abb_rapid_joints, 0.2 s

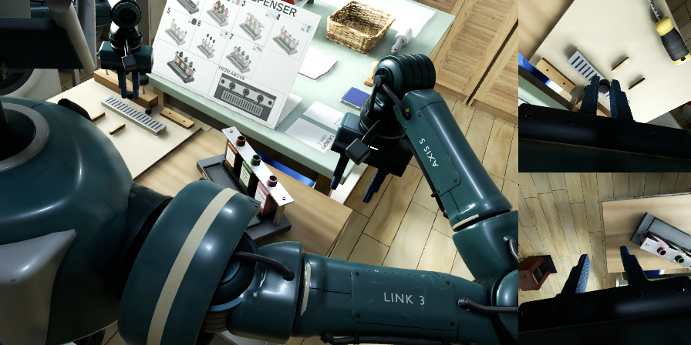R joints 102 76 -80 118 -77 108 -135, 359 -340 1075, 0 0 -100, 1 100 0, 46. L joints 82 38 -83 79 84 -91 66, 547 224 932, 1 -1 -100, -44 90 -1, 17. Torso joints 389. Base. Camera -165 -300 1536, 71 16 -69, 37 -91 16
T_ROB_R: MoveAbsJ [101.9,75.9,-79.7,117.8,-76.6,107.8,-135.2], vmax, fine, tool0;
T_ROB_R: g_MoveTo 45.8;
T_ROB_L: MoveAbsJ [82.5,38.2,-82.6,79.1,83.6,-90.9,66.3], vmax, fine, tool0;
T_ROB_L: g_MoveTo 16.9;
Set_torso [389.1];
Set_base [0.0,0.0,0.0];

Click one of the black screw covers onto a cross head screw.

T_ROB_L: MoveAbsJ [82.9,38.2,-82.3,79.1,83.8,-91.5,66.4], vmax, fine, tool0;
T_ROB_L: g_MoveTo 0.3;
Set_base [0.0,-0.2,0.0];
